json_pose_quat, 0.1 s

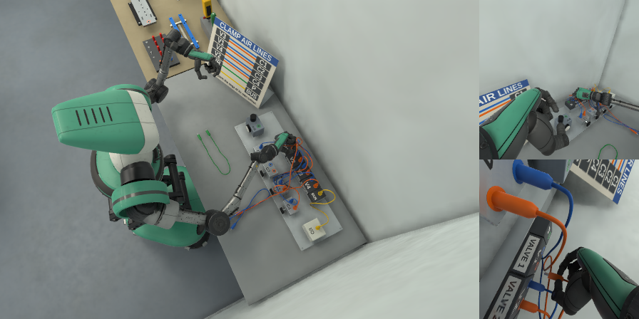R 731 -56 118, 88 -29 -37, 33 94 6, 2, tips 17 34 107, 19 56 108, 7 46 63, -10 43 55, -22 42 51. L 411 257 324, 8 -70 -71, -98 9 -20, 12, tips 17 -28 106, 17 -67 108, 7 -44 74, -10 -40 66, -21 -39 59. Base. Camera 315 -551 1425, 10 35 -93, 96 -26 0
{"right": {"position": [0.731, -0.056, 0.118], "rotation": [0.555, 0.156, 0.814, -0.070], "gripper": 0.002, "thumb": [0.017, 0.034, 0.107], "index": [0.019, 0.056, 0.108], "middle": [0.007, 0.046, 0.063], "ring": [-0.010, 0.043, 0.055], "little": [-0.022, 0.042, 0.051]}, "left": {"position": [0.411, 0.257, 0.324], "rotation": [0.211, 0.595, -0.706, 0.321], "gripper": 0.012, "thumb": [0.017, -0.028, 0.106], "index": [0.017, -0.067, 0.108], "middle": [0.007, -0.044, 0.074], "ring": [-0.010, -0.040, 0.066], "little": [-0.021, -0.039, 0.059]}, "base": [0.000, 0.000, 0.000]}

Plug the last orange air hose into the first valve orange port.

{"right": {"position": [0.730, -0.056, 0.113], "rotation": [0.563, 0.162, 0.808, -0.060], "gripper": 0.000, "thumb": [0.018, 0.043, 0.102], "index": [0.021, 0.047, 0.103], "middle": [0.007, 0.045, 0.062], "little": [-0.021, 0.041, 0.051]}, "left": {"index": [0.017, -0.066, 0.108], "ring": [-0.010, -0.040, 0.065], "little": [-0.021, -0.040, 0.060]}}
